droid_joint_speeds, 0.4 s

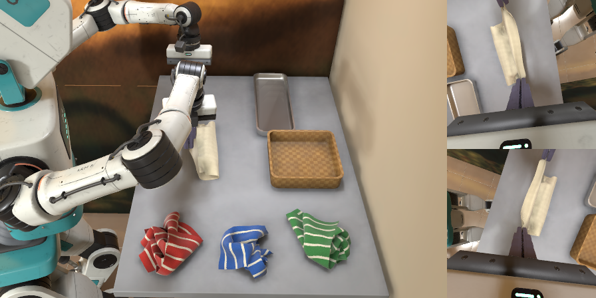R joints 119 23 -107 94 -57 74 -18, 445 -29 129, -2 20 -98, 99 -14 -5, 2. L joints 103 37 -89 81 -72 95 -67, 511 172 124, -6 -18 -98, -92 39 -2, 2. Torso joints 302. Base. Camera 249 -898 938, 24 69 -68, 95 -32 0

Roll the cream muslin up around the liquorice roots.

[-0.12, -0.06, -0.04, -0.47, 0.07, 0.14, 0.00, 0.99, -0.04, -0.32, 0.00, -0.58, -0.03, 0.03, -0.18, 0.97, 0.000, 0.000, 0.000, 0.000]
